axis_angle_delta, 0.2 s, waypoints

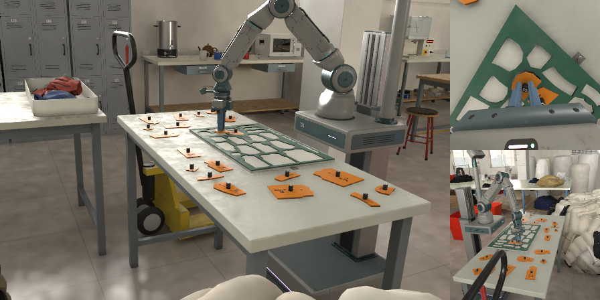R 478 -212 860, -1 0 -100, -73 -68 1, 13. Base. Camera 1275 1430 1329, -43 -85 -30, -90 44 4

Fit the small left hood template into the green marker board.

position: 0.0 0.0 -0.1; gripper: 0.0
base: 0.0 0.0 0.0
